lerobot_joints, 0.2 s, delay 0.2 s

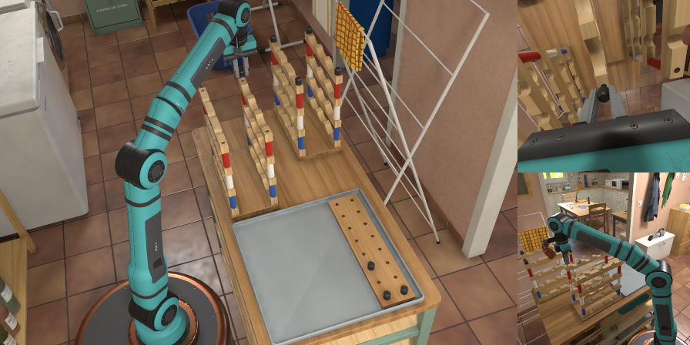R joints -58 9 62 0 109 -50, 396 543 1221, 0 0 -100, -95 -32 0, 20. Base. Camera 610 -987 2300, -9 70 -71, 100 4 -8
{"j1.pos": -58.3, "j2.pos": 8.5, "j3.pos": 61.8, "j4.pos": 0.2, "j5.pos": 109.5, "j6.pos": -50.3, "grip.pos": 18, "forward.pos": 0.0, "left.pos": 0.0, "turn_left.pos": 0.0}

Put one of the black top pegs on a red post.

{"j1.pos": -58.2, "j2.pos": 7.8, "j3.pos": 64.5, "j4.pos": 0.2, "j5.pos": 107.5, "j6.pos": -50.4, "grip.pos": 0, "forward.pos": 0.0, "left.pos": 0.0, "turn_left.pos": 0.0}
